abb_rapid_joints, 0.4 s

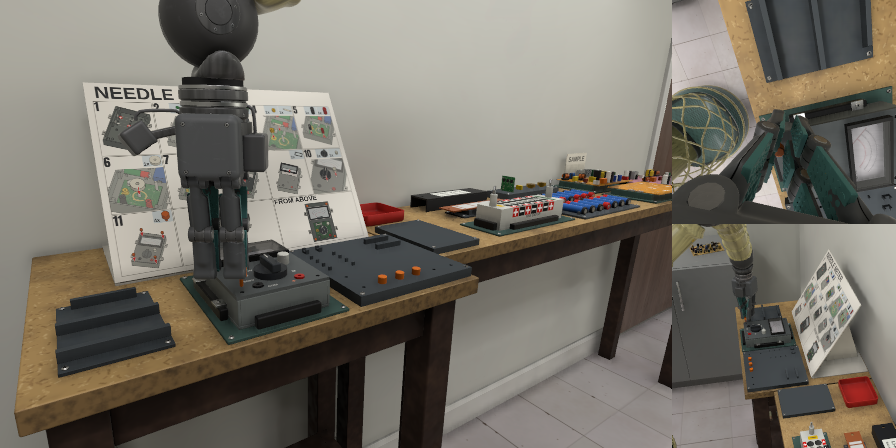R joints 135 18 39 117 -56 -47 23, 628 -35 66, 0 0 -100, 68 -74 0, 10. Torso joints 538. Camera 268 216 219, 61 -75 -26, -77 -64 2
MoveAbsJ [134.8,17.7,39.0,116.6,-56.0,-47.4,22.7], vmax, fine, tool0;
g_MoveTo 10.4;
Set_torso [537.7];

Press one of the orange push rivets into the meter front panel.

MoveAbsJ [134.6,17.5,38.6,116.8,-56.3,-46.8,23.0], vmax, fine, tool0;
g_MoveTo 0.0;
